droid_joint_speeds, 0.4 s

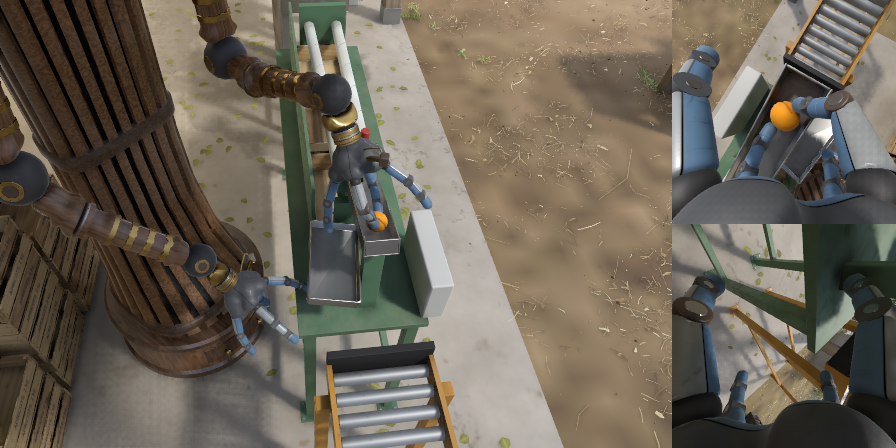R joints 69 17 -119 60 -19 -17 87, 568 -61 -17, 59 28 -75, 80 -34 50, 195, tips 0 -110 179, 110 0 179, 0 109 179, -109 0 179. L joints -1 5 -8 108 2 -77 130, 712 134 351, 56 -12 -82, 39 -84 39, 40, tips 0 30 178, 116 0 177, 0 -30 178, -116 0 177. Torso joints 651. Camera 1063 -503 1221, -36 50 -78, 79 62 3

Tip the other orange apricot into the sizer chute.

[0.00, 0.00, 0.00, 0.00, 0.00, 0.00, 0.00, 0.00, 0.000, 0.000, 0.000, 0.000, 0.000, 0.000, 0.000, 0.000, 0.000, 0.000, 0.000, 0.000, 0.00, -0.01, 0.00, -0.05, 0.00, 0.06, 0.00, 0.78, 0.000, 0.018, 0.007, 0.000, 0.000, 0.000, 0.000, -0.027, 0.009, 0.000, 0.000, 0.000, 0.000]
